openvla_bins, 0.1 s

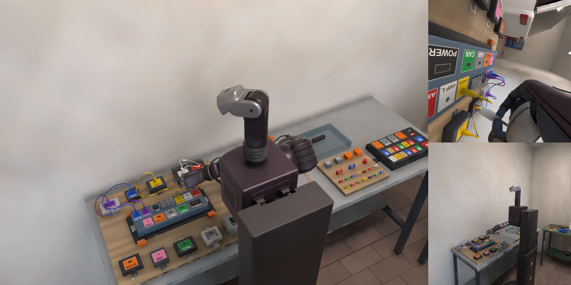R -126 159 1624, -60 3 80, -70 46 -55, 0, tips 15 31 90, 16 45 92, 6 37 53, -9 36 47, -18 35 42. Base. Camera 1311, -6 -75 -65

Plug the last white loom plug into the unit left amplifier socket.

128 134 133 135 125 131 2 128 128 128 128 128 128 128 128 128 128 128 128 128 128 128 128 128 128
